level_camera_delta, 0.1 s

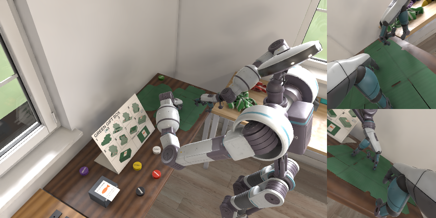R 300 1322 1395, -20 97 14, -83 -24 51, 34, tips 23 20 140, 23 96 142, 8 54 93. L 110 1343 1356, -1 100 -1, -52 -1 -86, 86, tips 21 14 152, 21 -130 152, 8 -55 93. Base. Camera 1361, 1 69 72, 100 -1 0

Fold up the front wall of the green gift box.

R499501503500500500501t500500500i500500500m500499500 L499515499493500504485t500499500i501513504m500501500 B500500500
